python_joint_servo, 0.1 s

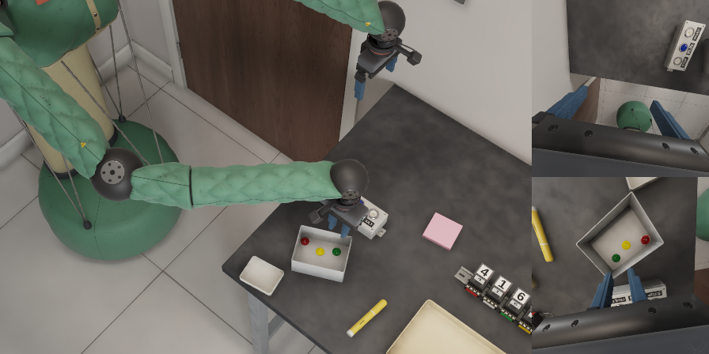R joints 70 2 -71 52 -121 93 -47, 970 97 901, 2 -7 -100, -100 -5 -1, 26. L joints 123 -18 142 97 55 52 128, 815 399 1056, 0 0 -100, 0 -100 0, 110. Torso joints 753. Camera 1417 -591 2465, -37 37 -85, 73 69 -2
right.servo_j([1.219, 0.034, -1.238, 0.902, -2.109, 1.619, -0.822])
right.gripper.move(0.026)
left.servo_j([2.151, -0.310, 2.481, 1.689, 0.967, 0.901, 2.239])
left.gripper.move(0.110)
torso.move(0.753)

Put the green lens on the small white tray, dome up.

right.servo_j([1.193, 0.086, -1.188, 0.925, -2.100, 1.604, -0.806])
left.servo_j([2.152, -0.311, 2.481, 1.690, 0.967, 0.901, 2.238])
